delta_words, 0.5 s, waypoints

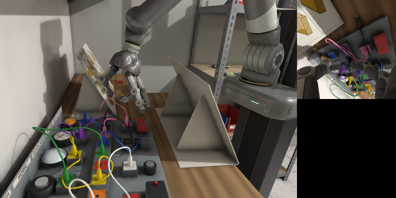R -107 276 666, -27 95 -16, 89 19 -41, 21, tips 0 -23 157, 30 125 157, 0 21 160, -30 125 157. Base. Camera 1267, 2 38 93, 100 -6 0

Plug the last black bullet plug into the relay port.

R right 24 down 3 away 47 tipaway 15 ccw 9 tipright 5 open 1t500500500i500500500m500500500r500500500 B500500500
